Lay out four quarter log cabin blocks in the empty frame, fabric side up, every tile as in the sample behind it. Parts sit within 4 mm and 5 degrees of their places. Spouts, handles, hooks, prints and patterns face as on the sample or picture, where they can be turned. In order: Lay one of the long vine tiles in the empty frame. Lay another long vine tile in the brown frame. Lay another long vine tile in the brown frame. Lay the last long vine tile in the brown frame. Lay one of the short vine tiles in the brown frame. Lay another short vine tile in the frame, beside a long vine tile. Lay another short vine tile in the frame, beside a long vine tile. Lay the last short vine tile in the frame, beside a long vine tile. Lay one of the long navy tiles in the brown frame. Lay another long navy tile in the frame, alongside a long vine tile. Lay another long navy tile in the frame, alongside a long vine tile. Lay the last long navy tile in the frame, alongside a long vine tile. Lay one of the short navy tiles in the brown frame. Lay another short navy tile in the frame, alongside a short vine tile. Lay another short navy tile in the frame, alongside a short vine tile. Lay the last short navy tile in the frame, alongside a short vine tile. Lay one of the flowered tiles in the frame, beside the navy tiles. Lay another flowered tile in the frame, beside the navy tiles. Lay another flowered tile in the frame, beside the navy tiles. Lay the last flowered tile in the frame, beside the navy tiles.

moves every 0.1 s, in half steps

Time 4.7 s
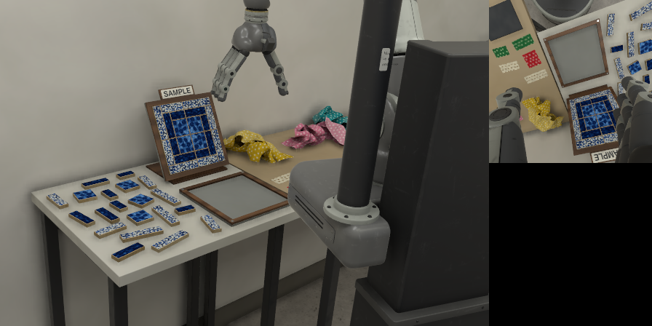C523 R510597604500600500406500466153t500408676i530590678m500590678r470590678e559489527

hold
Ri500503499r500503499
Ri500513494r500513494
Ri500520490r500520490
Ri500528482r500528482
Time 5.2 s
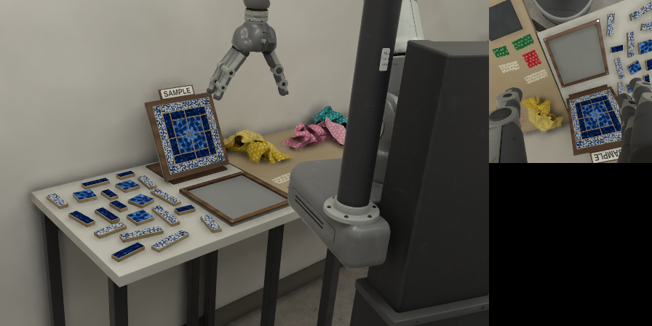C523 R510597604500600500406500466153t500408676i530605672m500590678r470605672e559489527

Ri500522485r500522485
Ri500515489r500515489
Ri500508494r500508494
hold
Rt500501500m500499500
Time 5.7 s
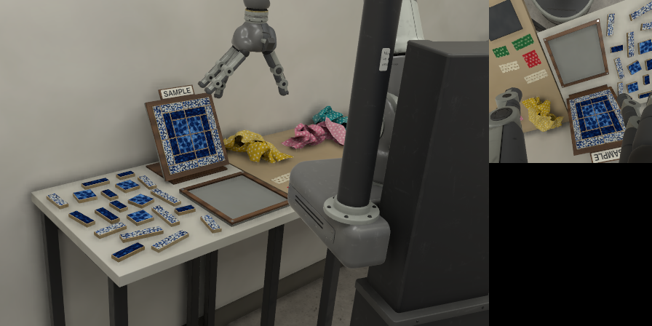C523 R510597604500600500406500466153t500407676i530624657m500590678r470624657e559489527

R508502502t500509500m500491500
R522506501500504500500t500512500m500488500
R550514504500508500500t500511500m500489500
R578522507500510500500t500509499m500490499
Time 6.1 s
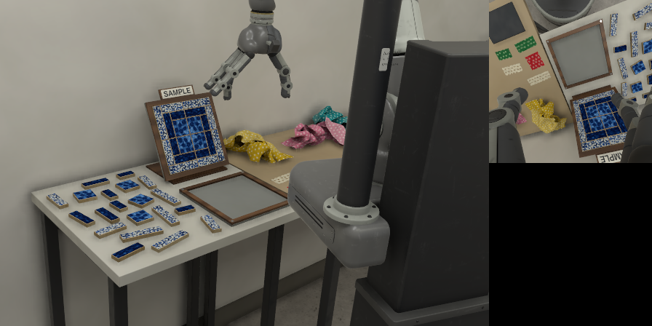C523 R516599604500600500405500469137t500418676i530624658m500579679r470624658e561488527

R597526510500512500500t500508499m500489499
R603528509500514500500t500507500m500489500
R603530509500514500500t500507500m500488500
R603530509500514500500t500507500m500488500
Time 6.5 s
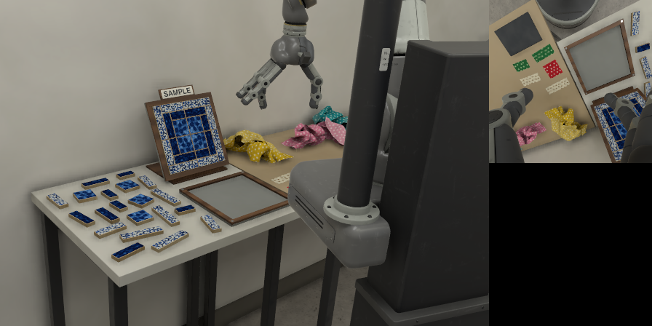C523 R538605606500600500402500479117t500426676i530623658m500566678r470623658e567487525

R603530509500514500500t500507500m500488500
R603530509500514498500t500508500m500488500
R603530509500514498500t500508499m500488500
R605530509500514500500t500509500m500488500
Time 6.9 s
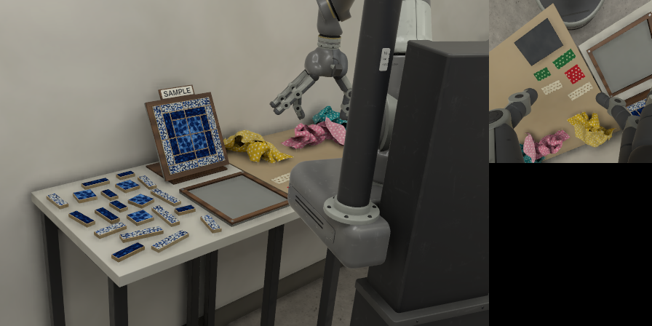C523 R561612609500600500401500490094t500434676i530623658m500551678r470623658e572488527

R603530509500514500500t500510500m500488500
R603530509500514498500t500510500m500488500
R603530509502514498500t500510500m500488500
R603530509502514500500t500509500m500488500
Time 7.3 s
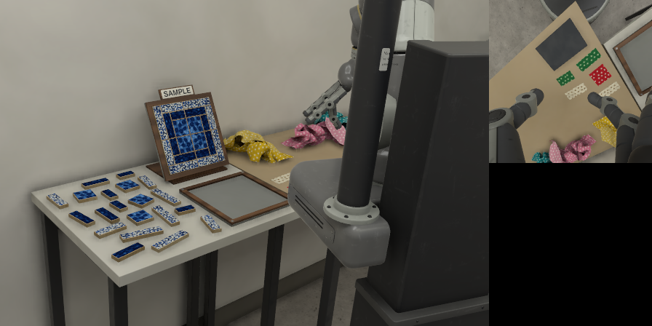C523 R581618610500600500400500499073t500443676i530623658m500539678r470623658e578490532

R605528509500514500500t500511500m500488500
R605528509500514498500t500512500m500488500
R601530510500514498500t500512500m500488500
R603530509502514500500t500512500m500494500
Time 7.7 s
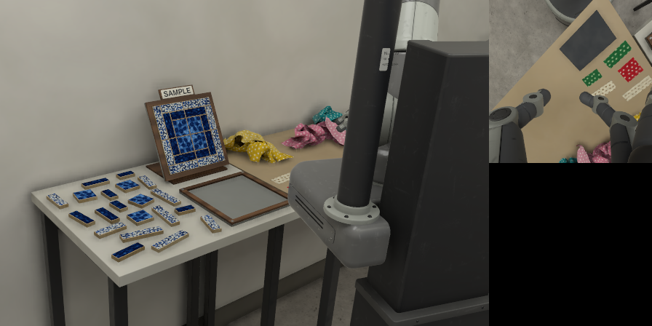C523 R607625613500600499401500512044t500457676i530623658m500524678r470623658e586494540

R601530510502514500500t500512500m500495500
R594526508500514498500t500513500m500496500
R574520507500510498500t500513500
R548514504502506500500t500513500
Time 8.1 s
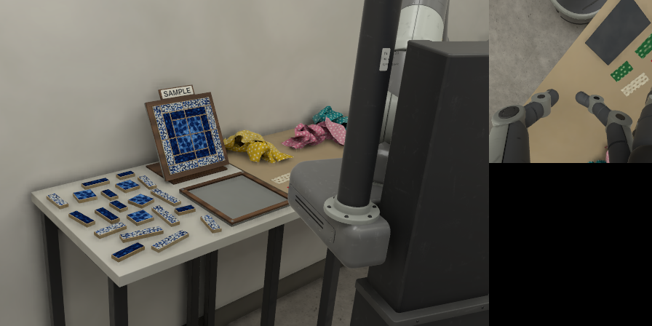C523 R628631615500600499402500521025t500470676i530623658m500518678r470623658e595500546

R524506501502504500500t500503499i500501499m500494498r500501499
R506502500t500510496i500498501m500482493r500498501
R500500500500500498500t500503499i500501499m500498499r500501499
Rt500510498i500499500m500492497r500499500
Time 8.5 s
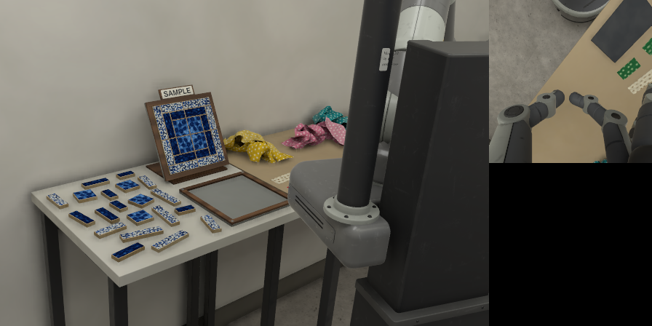C523 R631632615500600500403500523004t500479674i530620661m500507674r470620661e596501547

Rt500500502i500505495m500510504r500505495
Rt500500501i500504496m500502501r500504496 B500500502
Ri500506495m500509503r500506495 B500500507
Rt500500501 B500500513
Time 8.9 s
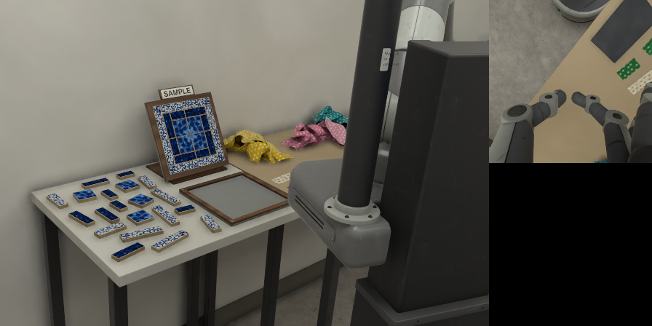C523 R630632615500600500403500522008t500481675i530619662m500512677r470619662e596501547

Ri500504497r500504497 B500500520
R498500500i500503497r500503497 B500500527
B500500533
R498500500 B500500538
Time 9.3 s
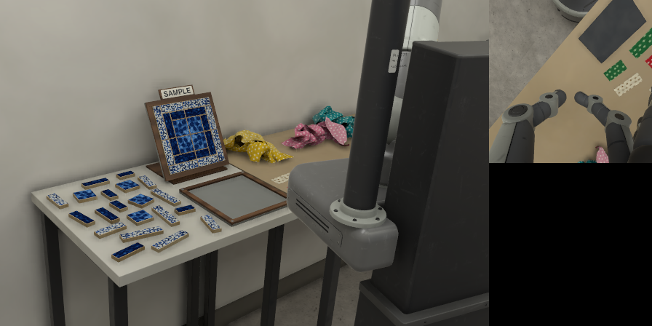C523 R618632619500600500401500514013t500481676i530624658m500517678r470624658e590501548

R498500500 B500500544
B500500549
B500500554
B500500559
